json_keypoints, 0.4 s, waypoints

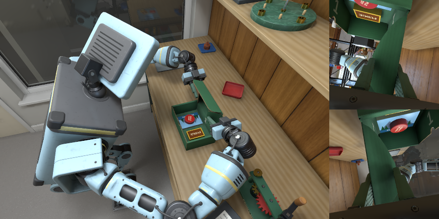R 596 -143 160, -1 91 -42, -100 -3 -3, 33. L 595 12 159, 4 -91 -42, 100 4 2, 33. Base. Camera 286 -560 816, 14 62 -77, 97 -26 -4
{"right": {"points": [598.1, -251.9, 211.2, 623.1, -142.5, 161.1, 569.8, -144.0, 159.5]}, "left": {"points": [589.6, 120.9, 209.4, 621.6, 13.1, 159.8, 568.1, 10.9, 158.7]}, "base": [0.0, 0.0, 0.000]}

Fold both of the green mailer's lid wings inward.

{"right": {"points": [602.3, -251.7, 211.3, 617.6, -142.6, 160.7, 583.8, -143.5, 159.9]}, "left": {"points": [592.0, 120.6, 209.4, 611.0, 12.3, 159.6, 584.7, 11.2, 158.9]}, "base": [0.0, -0.3, 0.000]}
